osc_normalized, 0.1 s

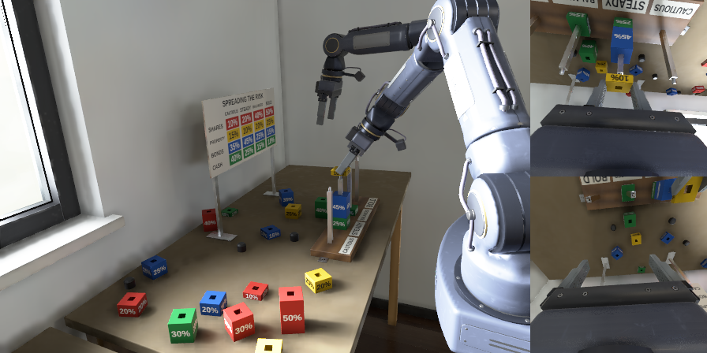R 578 -331 324, 17 2 -99, -11 99 0, 110. L 466 -188 207, 57 7 -82, -12 99 0, 44. Base. Camera 103 771 493, 53 -80 -29, -84 -53 -6

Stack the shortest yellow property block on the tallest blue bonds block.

[0.000, 0.000, 0.000, 0.000, 0.000, 0.000, -1.00, 0.001, 0.004, -0.011, 0.000, 0.000, 0.000, 0.40, 0.000, 0.000, 0.000]
